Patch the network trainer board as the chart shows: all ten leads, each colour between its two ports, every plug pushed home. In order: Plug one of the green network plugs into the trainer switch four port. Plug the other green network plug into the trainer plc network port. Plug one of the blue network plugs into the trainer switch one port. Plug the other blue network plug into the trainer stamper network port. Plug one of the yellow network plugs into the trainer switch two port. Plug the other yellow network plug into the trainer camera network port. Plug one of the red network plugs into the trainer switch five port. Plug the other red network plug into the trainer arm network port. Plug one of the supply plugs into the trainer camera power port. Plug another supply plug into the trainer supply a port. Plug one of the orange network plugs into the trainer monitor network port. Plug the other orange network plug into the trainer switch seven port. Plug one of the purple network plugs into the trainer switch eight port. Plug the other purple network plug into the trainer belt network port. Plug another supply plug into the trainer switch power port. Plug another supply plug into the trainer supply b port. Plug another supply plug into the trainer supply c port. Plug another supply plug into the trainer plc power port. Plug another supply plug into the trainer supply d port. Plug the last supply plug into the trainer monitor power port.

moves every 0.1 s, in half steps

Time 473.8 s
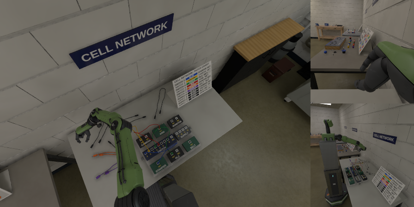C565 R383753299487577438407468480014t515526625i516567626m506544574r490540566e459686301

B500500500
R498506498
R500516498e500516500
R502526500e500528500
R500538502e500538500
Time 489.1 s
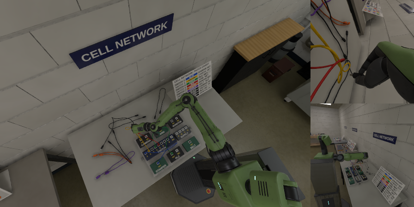C565 R465778330459572556412487453001t516535625i516557625m506544564r490543556e556703348

R534474462538492499500
R540472461538490497500
R546470460536490496500
R550470459535490494500
R552468459535488494500t500509497m500501499
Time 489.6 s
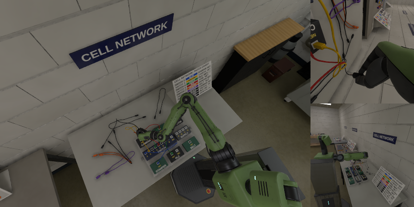C565 R477769320455551574418508444001t516535625i516557625m506544564r490543556e556702348

R552470461533488492500t501511496i502490497
R547494469517490491500t501513496i502489496
R537524477498494490500t501514495i502486495e500504500
R521550490480500491500t501512496i502488495r500500499e517528507
R508566501470504491500t501510497i502490497e533548515
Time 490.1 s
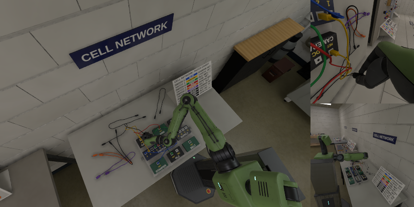C565 R486774313455553572422515440001t516536624i516557625m506545563r490543556e557704348

R503568506466506492500t501507498i501492498e533546513
R503560508470506493500t501508497i501491497e526536508
R503554508475506496500t501510497i501489496e532544507
R504548510481506497500t501508498i501491497e539556505
R503540508487504498500t501508498i501493498
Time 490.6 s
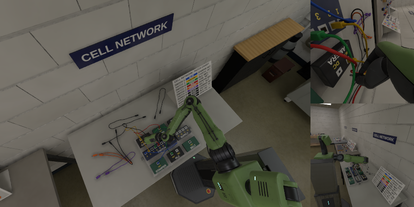C565 R487790315462570560419505442001t516535624i516557626m506545563r490543556e566717351

R500534502492502501500r500500501
R499526496
R499518494t500508498i502491497
R499510496
hold
